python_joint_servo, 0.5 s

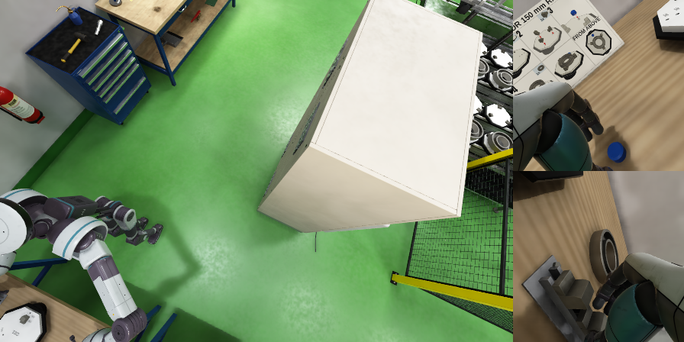R joints 32 37 -22 114 -8 -91 12, 652 -406 49, -3 -64 -77, 100 -4 0, 37, tips 22 30 153, 29 87 155, 6 87 154. L joints 117 64 -131 106 51 -27 52, 694 350 53, 3 -1 -100, -96 29 -3, 50, tips 22 -22 153, 30 -93 154, 6 -93 154. Torso joints 521. Base. Camera -265 916 1769, -33 -3 -95, -39 92 11
right.servo_j([0.551, 0.644, -0.384, 1.987, -0.138, -1.592, 0.210])
right.gripper.move(0.037)
right.move_thumb(0.022, 0.030, 0.153)
right.move_index(0.029, 0.087, 0.155)
right.move_middle(0.006, 0.087, 0.154)
left.servo_j([2.047, 1.111, -2.279, 1.843, 0.885, -0.468, 0.900])
left.gripper.move(0.050)
left.move_thumb(0.022, -0.022, 0.153)
left.move_index(0.030, -0.093, 0.154)
left.move_middle(0.006, -0.093, 0.154)
torso.move(0.521)
base.move(0.000, 0.000, 0.000)

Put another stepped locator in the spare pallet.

right.servo_j([0.541, 0.649, -0.380, 1.981, -0.138, -1.574, 0.215])
right.gripper.move(0.024)
right.move_thumb(0.022, 0.033, 0.153)
right.move_index(0.029, 0.077, 0.155)
right.move_middle(0.005, 0.079, 0.154)
left.move_thumb(0.022, -0.023, 0.153)
